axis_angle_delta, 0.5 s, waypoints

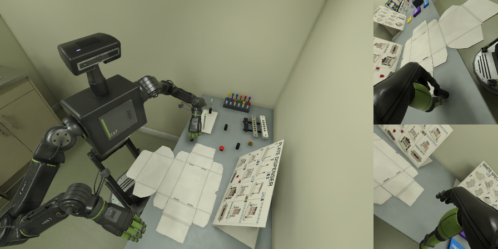R 402 -231 196, 0 0 -100, 91 41 0, 96, tips 15 -12 123, 21 106 124, 4 106 125, -13 107 122, -28 104 102. L 250 341 45, 0 0 -100, -49 87 0, 7, tips 15 -30 125, 16 -60 126, 7 -43 74, -10 -40 66, -21 -39 59. Base. Camera 676 -242 897, -44 54 -72, 77 64 1

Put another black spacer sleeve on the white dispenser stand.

right position: 0.0 0.0 0.0; thumb: 0.0 0.0 0.0; ring: 0.0 0.0 0.0
left position: -1.2 1.4 4.3; rotation: 0.01 0.00 1.00 5.7; gripper: 0.0; thumb: 0.1 -1.0 -0.2; index: 0.1 0.9 -0.3; middle: 0.0 0.0 -0.5; ring: 0.0 0.0 -0.5; little: 0.1 -0.1 -0.5
